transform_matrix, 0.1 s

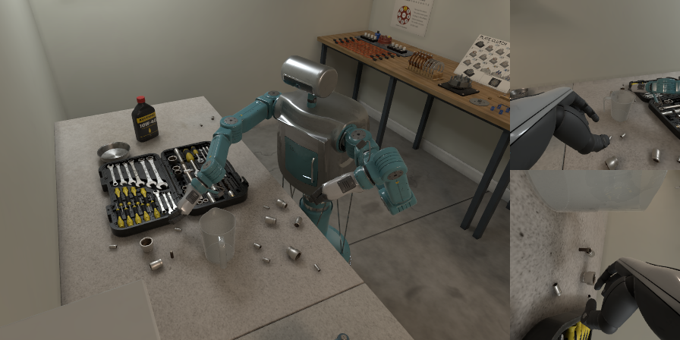R 784 -29 921, 47 -52 -71, 78 62 7, 11, tips 17 29 107, 18 65 108, 6 43 74. L 519 394 1143, -6 -61 -79, -100 9 0, 17, tips 15 -24 124, 15 -70 126, 7 -43 74. Base. Camera 1190 894 1807, -53 -62 -57, -76 65 1
right matrix: -0.400 0.784 0.474 0.784 0.588 0.617 -0.523 -0.029 -0.703 0.070 -0.708 0.921; gripper: 0.011; thumb: 0.017 0.029 0.107; index: 0.018 0.065 0.108; middle: 0.006 0.043 0.074
left matrix: -0.068 -0.996 -0.056 0.519 -0.787 0.088 -0.610 0.394 0.613 0.002 -0.790 1.143; gripper: 0.017; thumb: 0.015 -0.024 0.124; index: 0.015 -0.070 0.126; middle: 0.007 -0.043 0.074
base: 0.000 0.000 0.000

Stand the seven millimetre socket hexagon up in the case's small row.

right matrix: -0.400 0.784 0.474 0.784 0.589 0.616 -0.523 -0.030 -0.702 0.070 -0.708 0.917; thumb: 0.017 0.029 0.106
left matrix: -0.068 -0.996 -0.056 0.520 -0.787 0.088 -0.610 0.394 0.613 0.003 -0.790 1.143; gripper: 0.016; thumb: 0.015 -0.025 0.124; index: 0.015 -0.069 0.126
